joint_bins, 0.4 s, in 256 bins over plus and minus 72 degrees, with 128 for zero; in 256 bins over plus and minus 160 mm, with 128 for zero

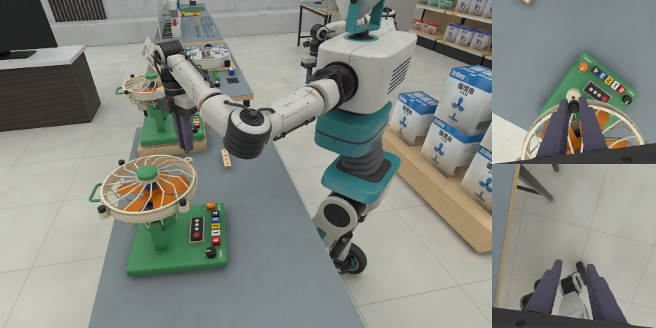R joints 115 69 -114 127 -83 84 -90, 352 -284 211, 0 0 -100, -55 -83 0, 38. L joints 68 91 -48 104 95 -109 -75, 343 500 299, 0 0 -100, -100 0 0, 16. Torso joints 387. Base. Camera -270 945 756, 53 -61 -59, -77 -64 -2

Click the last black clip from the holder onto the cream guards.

128 128 128 128 128 128 128 75 124 131 124 131 127 137 128 0 128 128 128 128
